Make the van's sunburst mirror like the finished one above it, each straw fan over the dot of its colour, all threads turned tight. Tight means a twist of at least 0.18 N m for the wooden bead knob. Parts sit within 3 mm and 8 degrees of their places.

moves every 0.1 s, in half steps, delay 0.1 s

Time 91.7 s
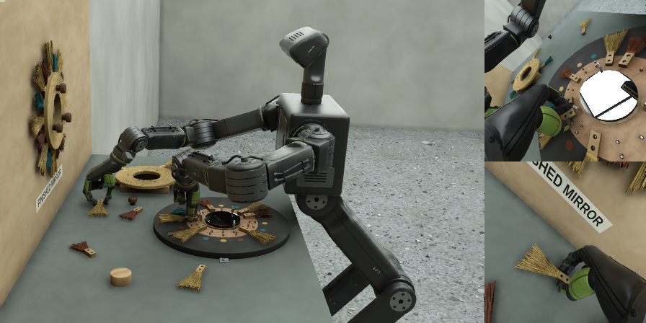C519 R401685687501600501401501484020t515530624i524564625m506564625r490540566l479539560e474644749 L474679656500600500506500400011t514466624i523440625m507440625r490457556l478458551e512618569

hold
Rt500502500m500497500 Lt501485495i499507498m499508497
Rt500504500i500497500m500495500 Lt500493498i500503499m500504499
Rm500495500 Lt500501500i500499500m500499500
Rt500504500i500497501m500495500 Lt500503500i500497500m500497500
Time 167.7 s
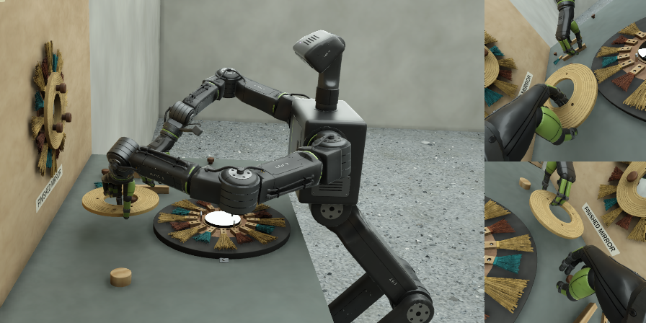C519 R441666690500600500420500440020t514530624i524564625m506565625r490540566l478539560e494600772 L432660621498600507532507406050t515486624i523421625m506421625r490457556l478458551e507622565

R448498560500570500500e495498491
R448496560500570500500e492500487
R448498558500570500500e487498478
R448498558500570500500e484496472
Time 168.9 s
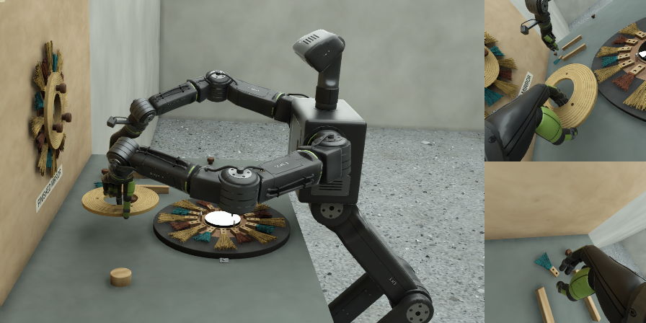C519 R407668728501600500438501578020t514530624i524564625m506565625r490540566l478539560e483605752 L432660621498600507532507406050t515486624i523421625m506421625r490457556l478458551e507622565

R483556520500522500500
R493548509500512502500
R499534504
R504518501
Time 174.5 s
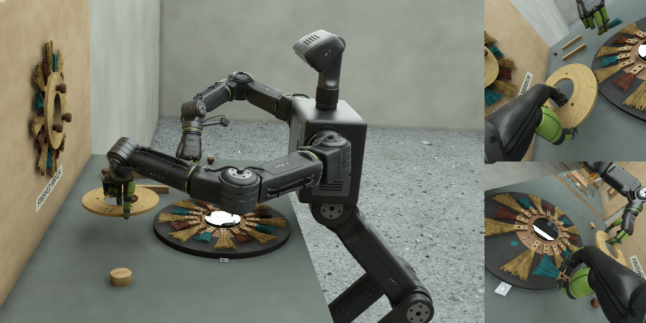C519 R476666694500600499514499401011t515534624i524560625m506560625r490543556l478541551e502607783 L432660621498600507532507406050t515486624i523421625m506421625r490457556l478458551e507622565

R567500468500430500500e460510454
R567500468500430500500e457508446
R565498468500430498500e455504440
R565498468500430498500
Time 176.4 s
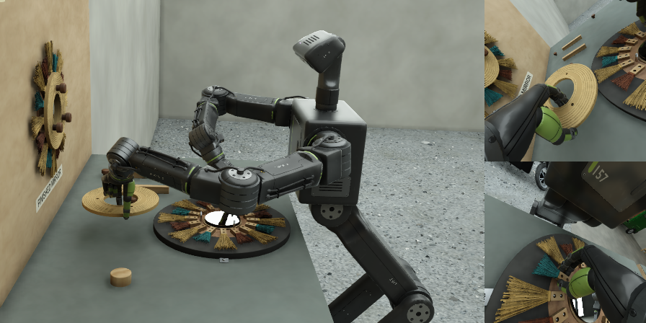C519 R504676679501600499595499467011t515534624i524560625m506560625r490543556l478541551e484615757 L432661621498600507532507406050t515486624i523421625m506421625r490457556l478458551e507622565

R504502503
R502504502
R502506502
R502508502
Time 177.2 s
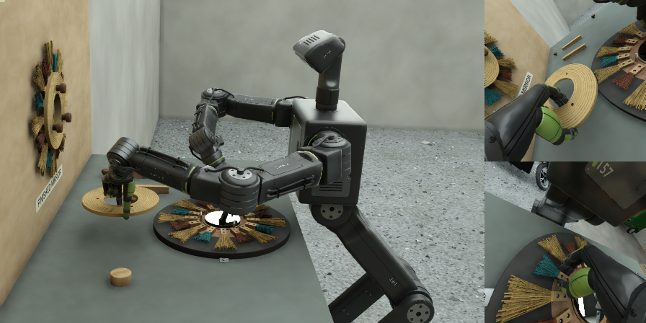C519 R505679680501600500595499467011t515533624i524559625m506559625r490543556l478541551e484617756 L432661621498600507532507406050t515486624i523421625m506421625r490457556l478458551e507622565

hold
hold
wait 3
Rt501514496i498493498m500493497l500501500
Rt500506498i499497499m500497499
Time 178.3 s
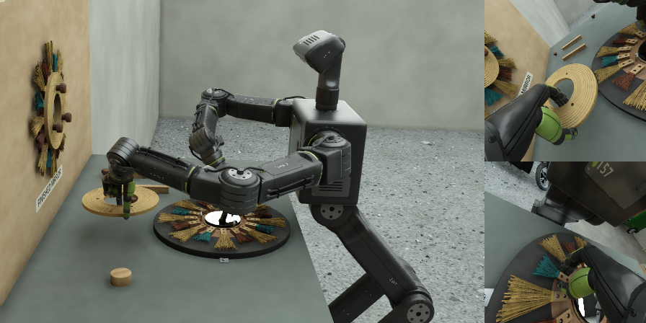C519 R505679680501600500595499467015t515531624i524562625m506560625r490543556l478541551e484617756 L432661621498600507532507406050t515486624i523421625m506421625r490457556l478458551e507622565

R502498500i500501500
R502488500m500503501 L510498503
R502474500 L519498507
R497452506500506500500m500502500r500499502l501500501 L537500511
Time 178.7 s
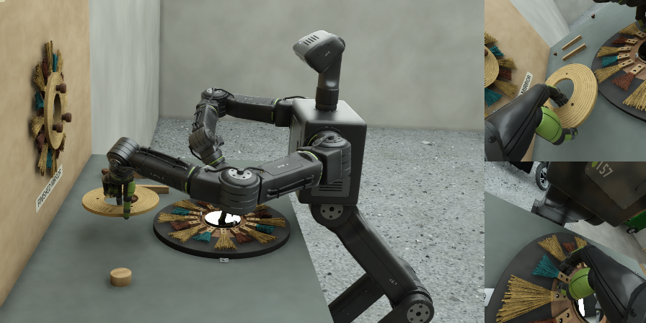C519 R504678680501600500595499467019t514530624i524563625m506563625r490543556l478541551e484616756 L433661621498600507532507405050t515486624i523421625m506421625r490457556l478458551e508623564

R486432512500512500500i500501500r500498504l501500503 L556502516500502500500
R466442526500524502500r500499503l501499503 L576504522
R447468537500538502500r500499506l501499506e529484558 L589506526500502500500
R427488551498550500500r500499505e538492567 L593508528500504500500
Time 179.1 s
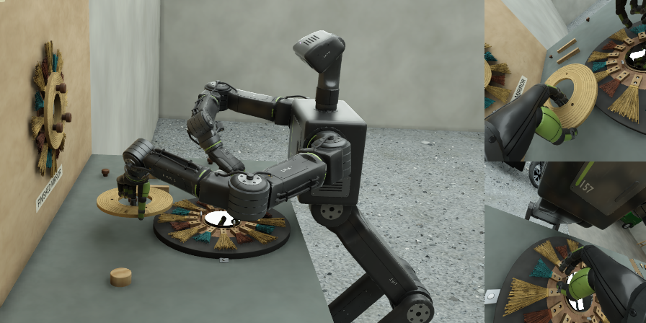C519 R499666683500600500589500455020t515530624i524564625m506565625r490541559l478540554e488611765 L446662624498600507531507405050t515486624i523421625m506421625r490457556l478458551e517624556

R414496559500560500500l500500503e543498570 L595508529
R405498564500564500500r500500502l500500502e544502564 L595508529
R405498564500564500500r500500502e543500556 L595506529502502500500
R405498562500564502500 L595508527500504500500e539496479
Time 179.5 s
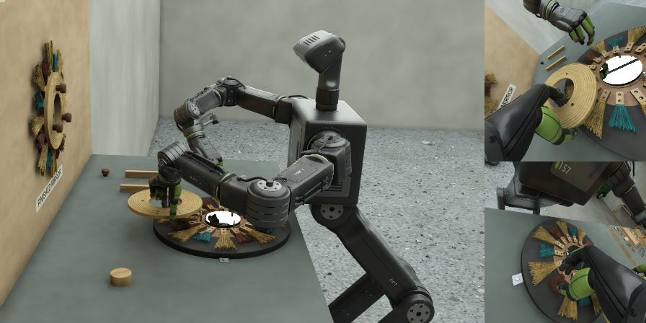C519 R480666696501600500561499421020t515529624i524564625m506565625r490540564l478540558e498610779 L467664630498600506529507405050t515486624i523421625m506421625r490457556l478458551e527624550

R405498562500566502500 L595508527500504500500e539492479
R405496562500566502500 L593502526502504500500
R407498562500564500500 L595502527
R405496560502564502500 L586498523500502500500
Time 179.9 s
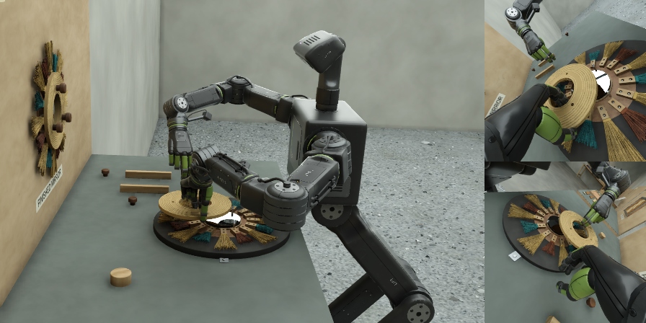C519 R459666709501600499516499401020t515529624i524564625m506565625r490540566l478540559e504611786 L487666636498600507527507404050t515486624i524421625m506421625r490457556l478458551e535623545

R405498560502564502500 L572498520500502500500
R405498562500566502500e505494505 L551504515
R405498562500566502500e498488498 L531512510500502498500
R405496560502564502500e491488491 L516520504
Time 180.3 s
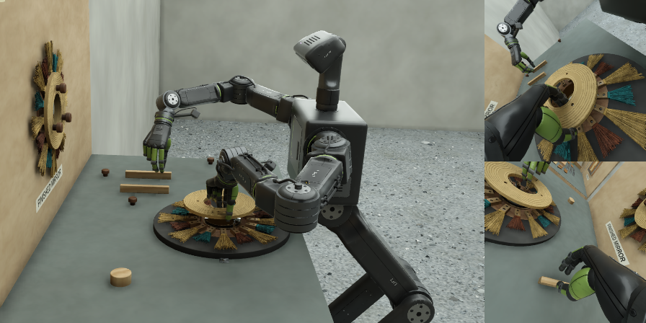C519 R439666723500600500468500405020t515529624i524564625m506565625r490540566l478540559e506610787 L501667639498600506526506404050t515486624i524421625m506421625r490457556l478458551e538623544

R406496558502564500500e484492484 L508522501
R406496558500566500500e481492479 L502516498
R406496558500564502500e475490473 L502508500
R406498558502564502500e467486461 L502502500
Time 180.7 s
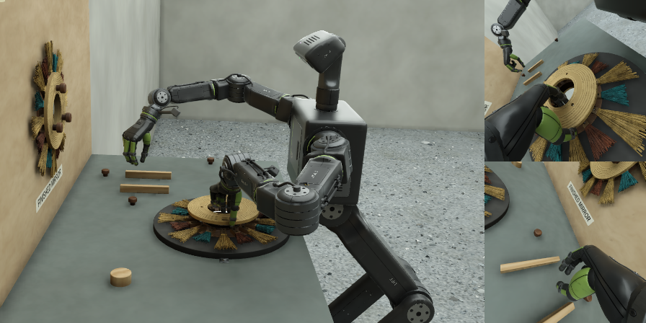C519 R418666737501600500427501432020t515529624i524564625m506565625r490540566l478540559e501608783 L502671639499600506525506403050t515486624i524421625m506421625r490457556l478458551e538624544

R406498558502564502500
R415502551502558502500
R430510541502550500500
R450530528502536500500 Lt503470492
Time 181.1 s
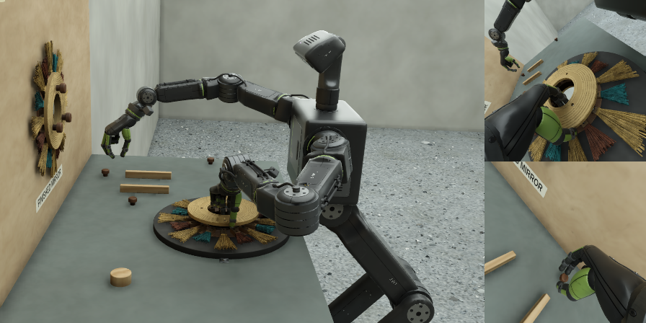C519 R397667751501600500403501474020t515529624i524564625m506565625r490540566l478540559e493608772 L502672640499600506525506403050t515486624i524421625m506421625r490457556l478458551e538624544

R470550516502522502500
R485550506500510502500
R496536501
R502518498
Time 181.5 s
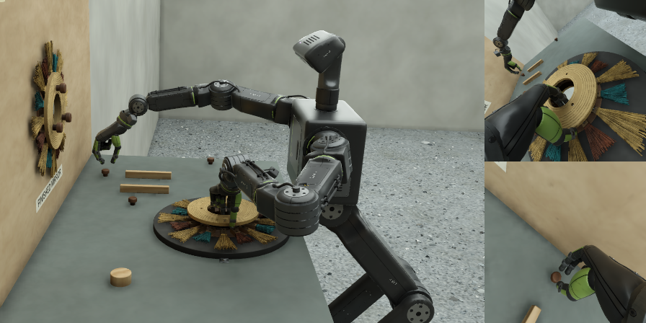C519 R392676754501600500401501484020t515529624i524564625m506565625r490540566l478540559e490614768 L502672640499600506525506403050t516486624i524421625m506421625r490457556l478458551e538624544

R504508499
hold
R502500498
hold
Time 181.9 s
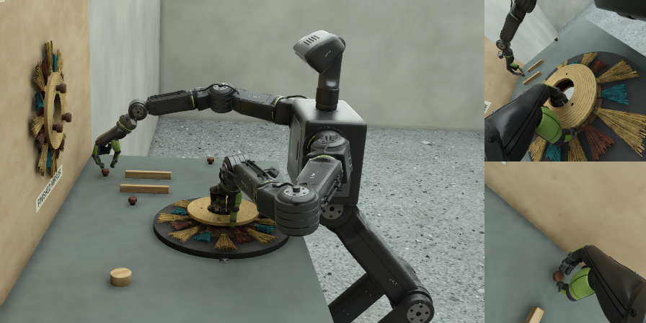C519 R393678753500600500401500484020t515529624i524564625m506565625r490540566l479540559e490614768 L502671640499600506525506403050t516486624i524421625m506421625r490457556l478458551e538624544

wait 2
L500498500
L500498502502502502500
L500498502
hold
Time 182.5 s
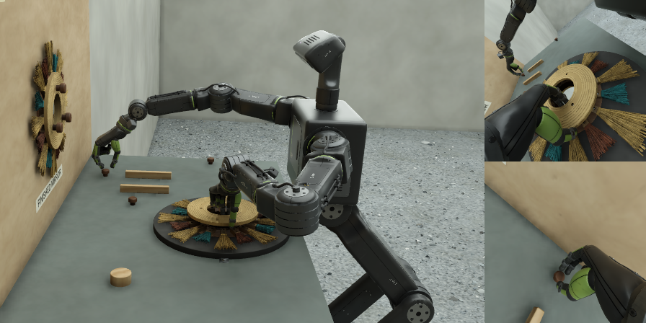C519 R392678753500600500401500484020t515529624i524564625m506565625r490540566l478540559e489614768 L501672640498600507525507403050t516486624i524421625m506421625r490457556l478458551e538624544

L502504500
L502508500
L502510500
L502508500
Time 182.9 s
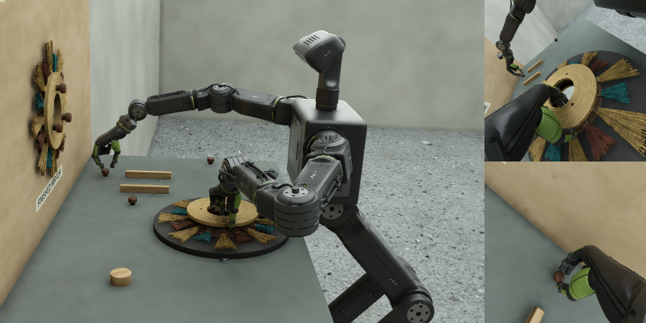C519 R392678753500600500401500484020t515529624i524564625m506565625r490540566l479540559e489614768 L501673640498600507525507403050t516486624i524421625m506421625r490457556l478458551e538625544

L502508500
L502508500
L502510500
L502508500
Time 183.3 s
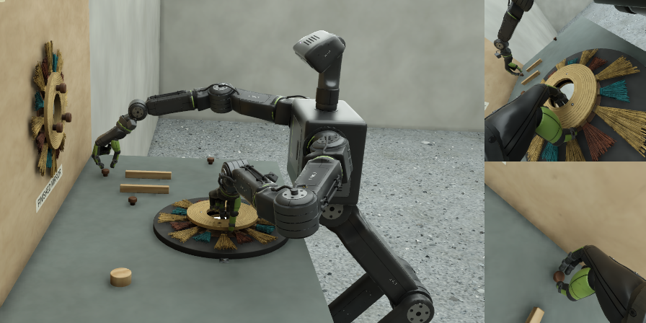C519 R392678753500600500401500484020t515529624i524564625m506565625r490540566l479540559e489614768 L501675640498600506525507403050t516486624i524421625m506421625r490457556l478458551e538626544

hold
hold
R500500500t500497500i499503500m500503500
R496504499502500500500t500493500i499507500m500507500 Lt501470493
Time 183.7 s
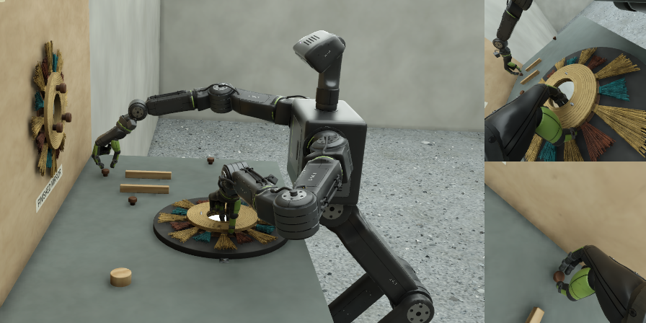C519 R392678753500600500401500484020t515529624i524564625m506565625r490540566l478540559e489615767 L501676640498600507525507403050t516486624i524421625m506421625r490457556l478458551e538626545

R496512499 L502498498
R500516498
R502516498 L502498500
R502514500
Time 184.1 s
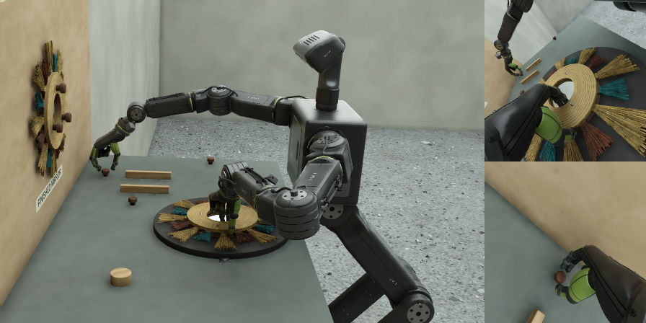C519 R392681753501600501401501484033t514523624i523571625m506571625r490540566l479540559e488617766 L501677640498600507525507403050t515486624i524421625m506421625r490457556l478458551e539626544

R502508500
hold
hold
hold
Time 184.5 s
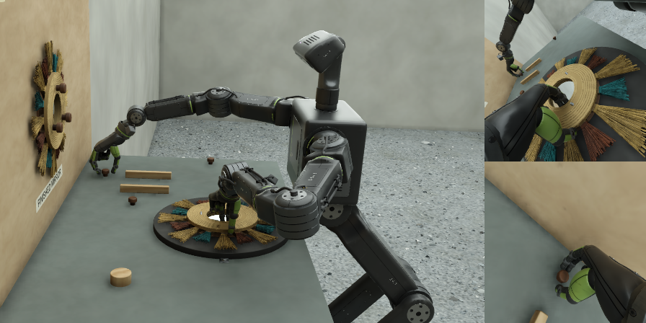C519 R392683753501600501401501484034t514523624i523571625m506572625r490540566l479540559e488618765 L501677640498600507525507403050t515486624i524421625m506421625r490457556l478458551e538626544

Rt501512500i500489500m500488500 L502498500t501485498i500507500m499508499
Lt501500500i500501500m500501500
Rt500505500i500495500m500495500 Lt500502500i500498500m500498500
Rt500505498m500500498 Lt500504500i500496500m500496500
Rt501512496i499498498m500498497r500500497l500500498 Lt500510500i500489500m500490500r500501502l500501501
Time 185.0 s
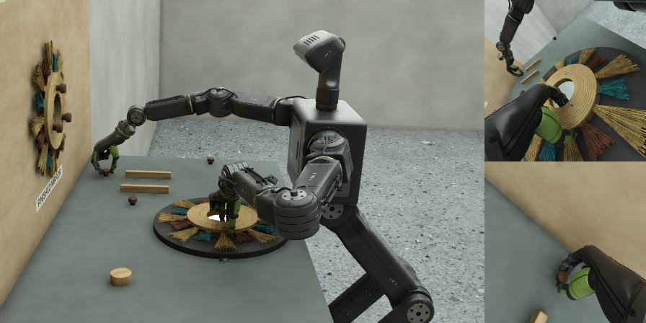C519 R392683753500600501401501484022t515528625i524564626m506564626r490540566l479540559e488618765 L501677640498600507524507403055t515488624i524419626m507419626r490457556l478458551e538626544

Rt502517495i499494498m500494497l501500497 Lr500502506l501503503
Rt502514496i499493498r500500497 Lt500505500i500496500m500496500r500501504l500502504
Rt501514496i499491498m500492498r500500497l501501498 Lr500503504l501502506
R502490500m500491497r500500497l500500498e496492497 L502492500t500498500r500501505
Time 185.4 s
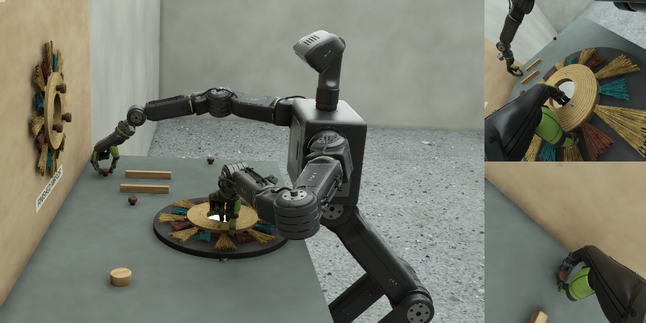C519 R392683753500600501401501484020t515531624i524566625m506565625r490540563l479540556e488618765 L501677640498600507525507403071t515497624i524410626m507411626r490459560l478460554e539626544

R502476500t501514496l500500498e498482498 L502478500l501500504e498494500
R506456497500498500500m499492497r500500497l500500498 L499460494e502486498
R513438492500492500500 L492444485r500500502l500500502e504476499
R523424481500478500500r500501497l500501498 L478450469498498500500
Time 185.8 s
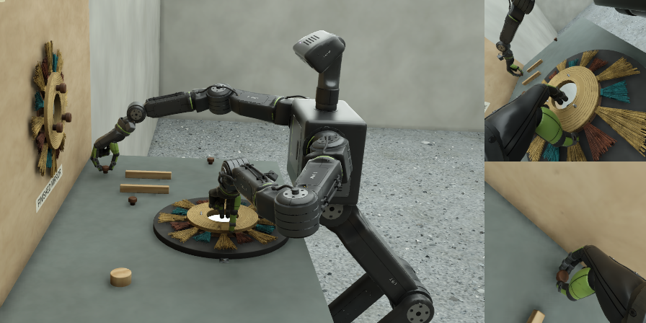C519 R392677753501600501401501483019t515530624i524565625m506565625r490540559l479540554e489612767 L501671639498600507525507403069t515495624i524411626m507411626r490460565l479461559e539623544

R535432466500464500500 L462474449498496500500r500500501
R546442454500450500500 L447492428498496498500
R556448443500440500500r499501499l500501498 L433500411496496497500
R561460437500432500500 L424496401494494499500
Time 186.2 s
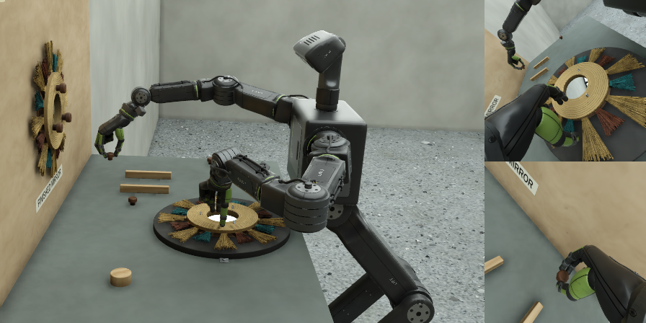C519 R400663745500600501411500454019t515530624i524565625m506564625r490541557l478541552e494608773 L491666627499600505527505404069t515495624i524412626m507411626r490460566l478461560e544621542

R561480435500430498500e503504504 L423490399494494499500
R563496436500430498500r500502499e496508497 L430484406496494499500
R563500434500430498500e491512491 L440482419496496499500
R563500436498430500500e488510486 L455484440496498499500
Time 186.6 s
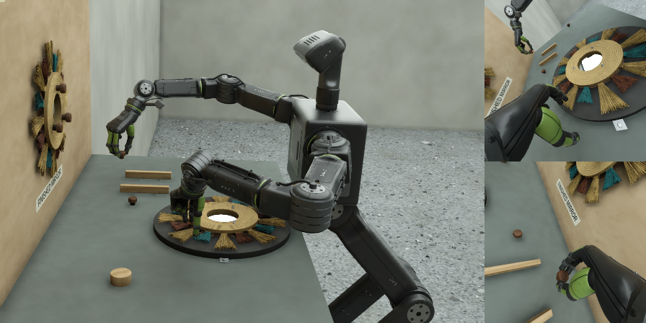C519 R412659731499600501445501417019t515530624i524565625m506564625r490542556l478542551e494609774 L474664606499600502531502405069t515495624i524412626m507412626r490460566l478461560e544621542

R563500436498430498500 L471486462
R565500436500430498500 L485490480498498500500
R565500436500430500500
R563500436500430500500 L502498500
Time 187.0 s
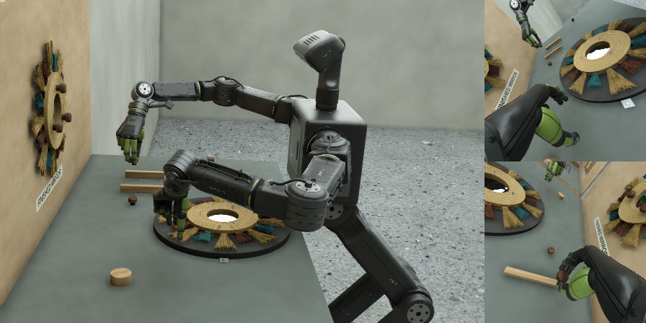C519 R425660717499600501494501400019t515530624i524565625m506564625r490543556l478542551e491611770 L468662598500600501532501405069t515495624i524412626m507412626r490460566l478461560e542620543

R563500436500430498500
R563500436500430498500e474500450
R561498437500432498500m500494498e475496446
R561498437500432498500e474498440
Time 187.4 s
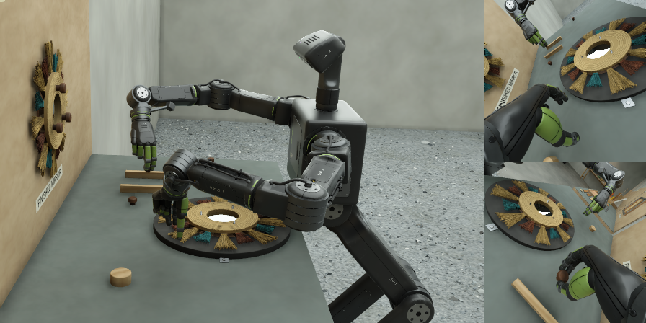C519 R438660702499600500545501411019t515530624i524565625m506564625r490543556l478542551e486611760 L469662598500600501533501405069t515495624i524412626m507412626r490460566l478461560e542620543

R563498438500430500500e478502441
R563498438500430500500e480500437
R563500438500432498500e481502431
R561498437500432498500e484496425
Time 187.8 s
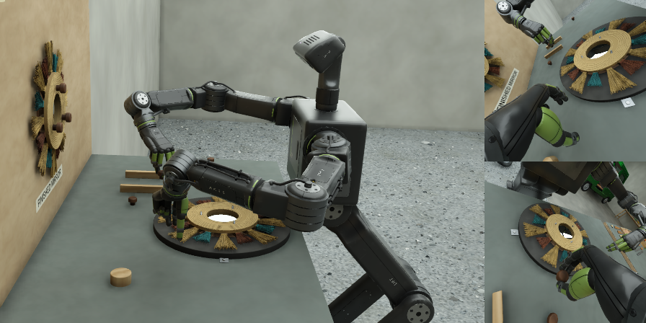C519 R451660688500600500584500445019t515530624i524565625m506564625r490543556l478542551e481611747 L469662598500600501533501405069t515495624i524412626m507412626r490460566l478461560e542620543

R560498439500432500500
R562498440500432500500
R563500438500432498500
R563500438500430498500e499498413
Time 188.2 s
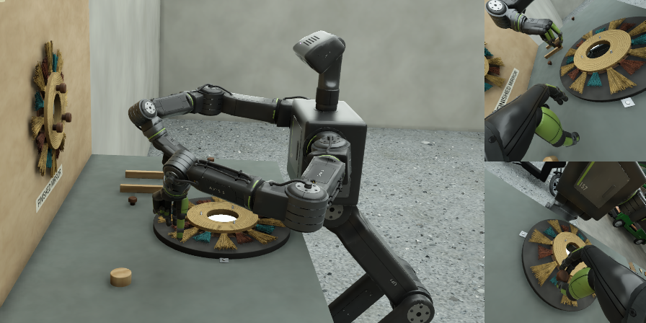C519 R464660674500600500600500494019t515530624i524565625m506564625r490543556l478542551e479611731 L469662598500600501533501405069t515495624i524412626m507412626r490460566l478461560e542620543

R563498438500432500500e506482412
R558498443500436500500t500515496i499491497e511482419
R551500452500446500500e512492427
R537510465500458500500
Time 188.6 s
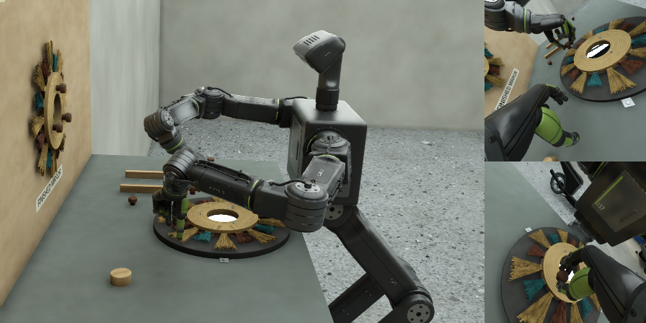C519 R476660661501600500591499542019t515530624i524565625m506564625r490543556l478542551e481608714 L469662598500600501533501405069t515495624i524412626m507412626r490460566l478461560e542620543

R523530479500474500500
R513540490500486500500
R506536499
R502522502
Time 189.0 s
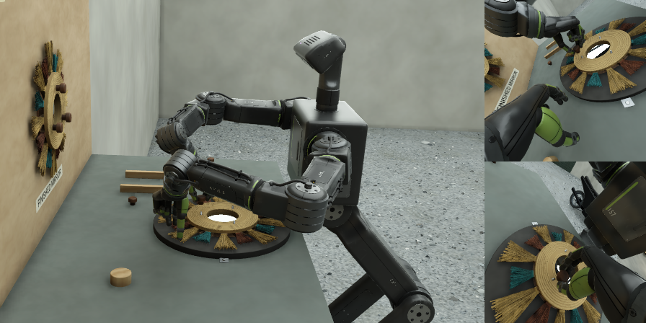C519 R481666656501600500582499558019t514530624i524564625m506564625r490543556l478542551e481612708 L469662598500600501532501405069t515495624i524412626m507412626r490460566l478461560e541620543

R502510502
R502504502
hold
R502498502t503515495
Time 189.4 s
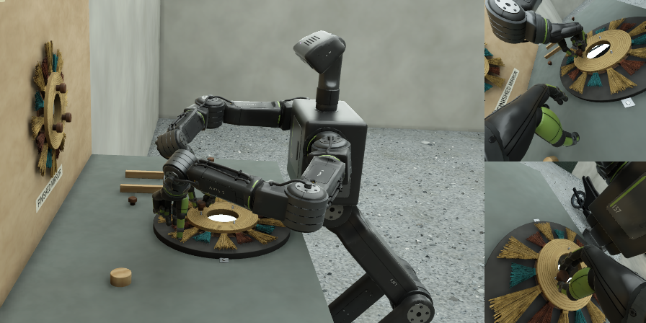C519 R481669656501600500582499558019t514530624i524564625m506564625r490543556l478542551e481614708 L469662598500600501533501405069t515495624i524412626m507412626r490460566l478461560e542620543

hold
hold
hold
hold
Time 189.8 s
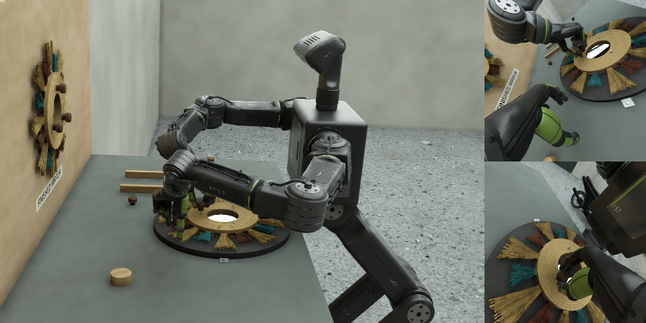C519 R481669656501600500582499558019t515530624i524564625m506564625r490543556l478542551e481614708 L469662598500600501533501405069t515495624i524412626m507412626r490460566l478461560e542620543

L501498504
hold
L501496504
hold
hold
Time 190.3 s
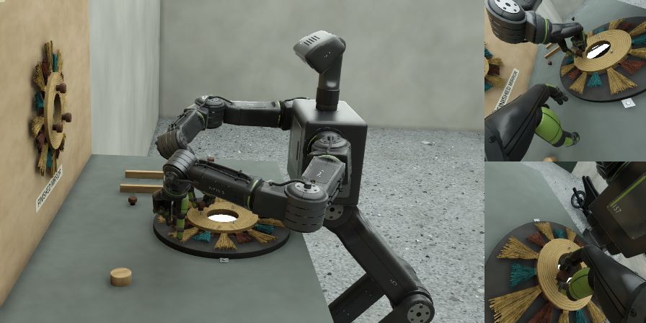C519 R481669656501600500582499558019t515530624i524564625m506564625r490543556l478542551e481614708 L469662598500600501533501405069t515495624i524412626m507412626r490460566l478461560e541620543

L502498502t500493500i500504499m500506499
R504500503 Lt500487500i500510499m500512499
R506502503498500500500 Lt500487500i500511500m500512500
R506504503 Lt500489500i500512500m500512500
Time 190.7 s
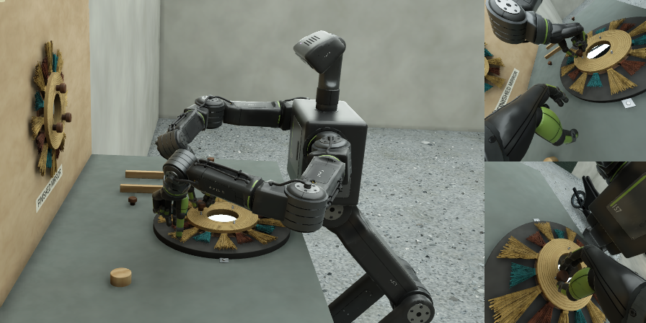C519 R481669656501600500582499558019t515530624i524564625m506564625r490543556l478542551e481614709 L468662598500600501533501405049t515485624i524420625m507422625r490460566l478461560e541620543

R503506504 Lt500499500i500502500m500501500
R501508504 Lt500493499i500504499m500503499r500499498l501500498
R502508502 Lt500498500i500503500m500502500r500499500l501500500
R502498502 Lt500497500r500500501
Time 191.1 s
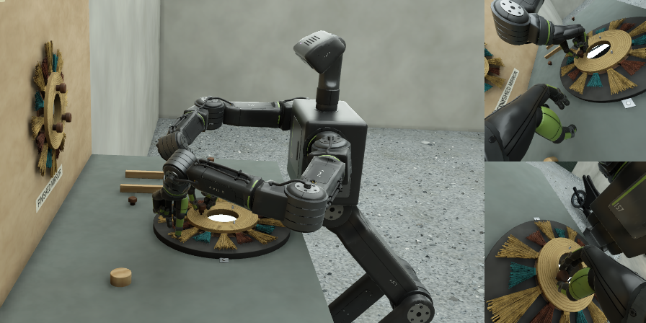C519 R481671656501600500582500558019t515530624i524564625m506564625r490543556l478542551e481615709 L469662598500600501533501405036t515478624i523427625m507427625r490460565l479461559e541620543

Lt500498500i500501500r500500501
Lt500490498i500504499m500505499r500500498l500499498
Lt501484497i499508499m500508498r500500497l500500497
Lt501485497r500500497l501500497
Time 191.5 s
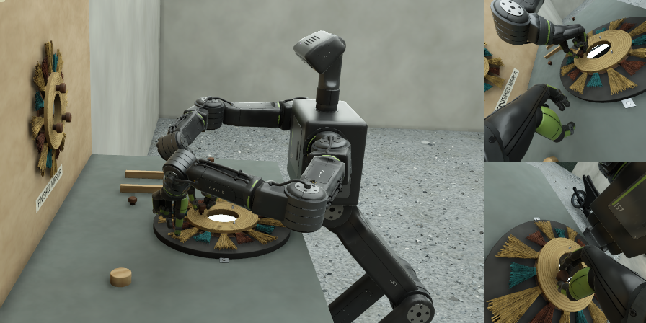C519 R481671656501600500582499558019t515530624i524564625m506564625r490543556l478542551e481615709 L468662598500600501533501405024t515470623i523431624m506432624r490460564l479460558e541621543

Li499506500m499505499r500500497l501500498
Lt499513503i501495501m500494502r500500502l500500502
Li501493501r500500502l500500502
R500500502
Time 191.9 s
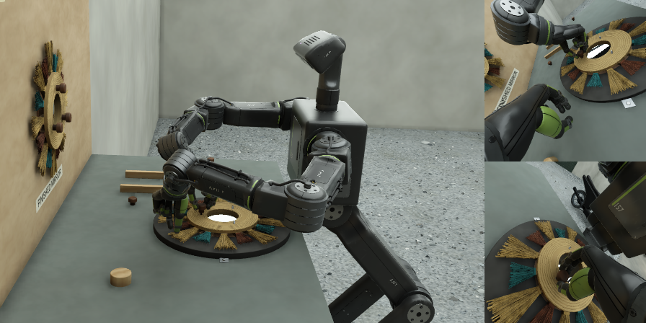C519 R481671656501600500582499558019t515530624i524564625m506564625r490543556l478542551e481615709 L468662598500600501532501405026t515472624i523431625m506431625r490460564l479461558e541620543

Lr500500502l500500502
R500500498
R503500496 Ll500500501
R506500499i498490497m501494498
